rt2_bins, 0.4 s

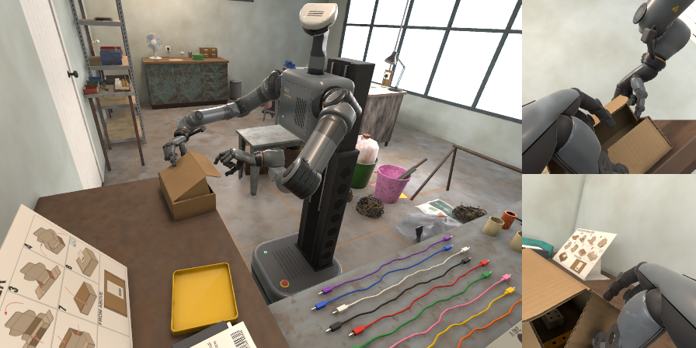R 579 -103 102, 6 63 -77, 72 51 48, 24, tips 18 22 122, 27 82 125, 6 44 73, -13 41 64. L 416 -38 91, 74 -18 -65, -63 15 -76, 31, tips 17 -13 124, 26 -79 125, 6 -43 75, -13 -41 66. Base. Camera 687 891 614, -38 -78 -49, -91 41 4

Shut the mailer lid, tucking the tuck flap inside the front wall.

0 128 128 128 128 128 128 172 128 128 128 128 128 128 128 128 128 128 128 128 154 129 168 128 128 128 171 128 128 128 128 128 128 128 128 128 128 128 128 128 128 128
